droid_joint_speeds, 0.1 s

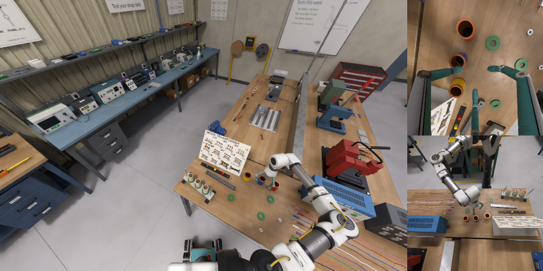R joints 73 73 -77 84 -94 85 50, 501 -470 139, 0 1 -100, -76 64 1, 72, tips 0 -42 199, 36 21 199, -37 21 199. Torso joints 492. Base. Camera 56 -13 1137, 68 -1 -73, -2 -100 -1

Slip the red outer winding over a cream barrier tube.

[-0.11, 0.01, 0.04, -0.63, 0.07, -0.11, -0.65, 0.59, 0.000, 0.000, 0.000, 0.000, 0.000, 0.000, 0.000, 0.000, 0.000, 0.000, 0.000, 0.000, 0.00]
